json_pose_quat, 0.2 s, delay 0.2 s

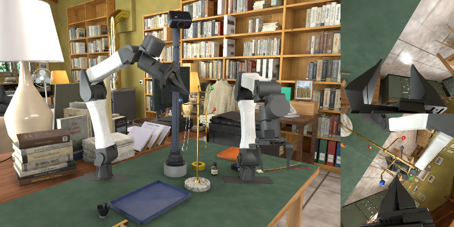R 153 47 370, 18 85 -50, -47 52 71, 0. L 292 329 146, 35 3 -94, 35 92 16, 73. Camera 1109 42 466, -98 -6 -18, -6 100 -1
{"right": {"position": [0.153, 0.047, 0.370], "rotation": [0.199, -0.169, 0.848, 0.461], "gripper": 0.000}, "left": {"position": [0.292, 0.329, 0.146], "rotation": [0.172, 0.189, 0.965, 0.049], "gripper": 0.073}}

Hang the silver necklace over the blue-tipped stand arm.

{"right": {"position": [0.148, 0.053, 0.360], "rotation": [0.251, -0.229, 0.834, 0.434]}}
